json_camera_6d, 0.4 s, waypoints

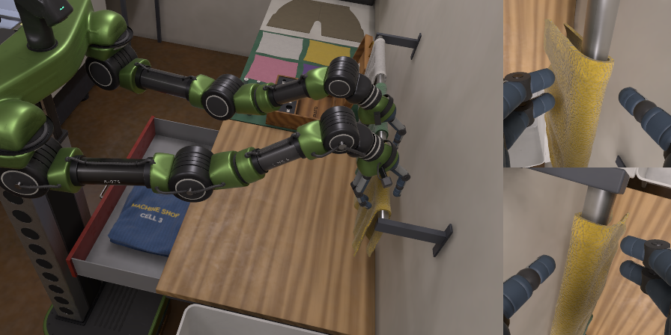R 305 66 1012, 26 73 63, -96 28 8, 55, tips 0 -36 145, 12 36 147, -12 36 146. L 339 -57 1138, 26 73 63, 95 -10 -29, 54, tips 0 36 146, 12 -35 146, -12 -35 146. Base. Camera 2128, 9 -70 -71
{"right": {"position": [0.305, 0.066, 1.012], "rotation": [0.124, 0.626, -0.770, -0.956, 0.282, 0.075], "gripper": 0.055, "thumb": [0.000, -0.036, 0.145], "index": [0.012, 0.036, 0.147], "middle": [-0.012, 0.036, 0.146]}, "left": {"position": [0.339, -0.057, 1.138], "rotation": [0.149, -0.680, 0.718, 0.953, -0.095, -0.287], "gripper": 0.054, "thumb": [0.000, 0.036, 0.146], "index": [0.012, -0.035, 0.146], "middle": [-0.012, -0.035, 0.146]}, "base": [0.000, 0.000, 0.000]}

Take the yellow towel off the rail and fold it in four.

{"right": {"position": [0.310, 0.075, 1.019], "rotation": [0.123, 0.625, -0.771, -0.955, 0.285, 0.078], "gripper": 0.055, "thumb": [0.000, -0.037, 0.145], "index": [0.012, 0.036, 0.147], "middle": [-0.012, 0.036, 0.146]}, "left": {"position": [0.344, -0.049, 1.145], "rotation": [0.148, -0.679, 0.719, 0.953, -0.097, -0.288], "gripper": 0.055, "thumb": [0.000, 0.036, 0.146], "index": [0.012, -0.036, 0.147], "middle": [-0.012, -0.036, 0.146]}, "base": [0.000, 0.000, 0.000]}
